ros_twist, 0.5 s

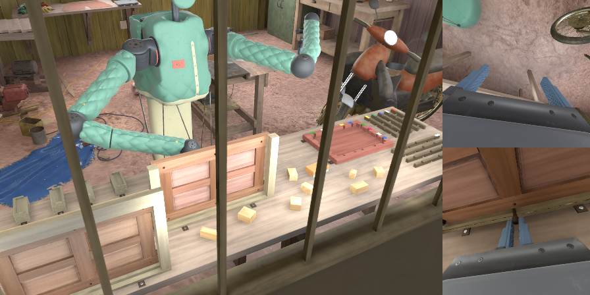R 806 -236 39, 86 -7 -50, -8 -100 0, 12. L 247 768 282, 0 0 -100, 0 100 0, 110. Base. Camera 1906 -812 1038, -73 43 -54, 51 86 0

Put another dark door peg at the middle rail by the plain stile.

right_twist: {linear: {x: 0.005, y: -0.002, z: -0.006}, angular: {x: 0.00, y: 0.00, z: 0.00}}
right_gripper: {position: 0.000}
left_twist: {linear: {x: 0.000, y: 0.000, z: 0.000}, angular: {x: 0.00, y: 0.00, z: 0.00}}
left_gripper: {position: 0.110}
cmd_vel: {linear: {x: 0.000, y: 0.000}, angular: {z: 0.000}}
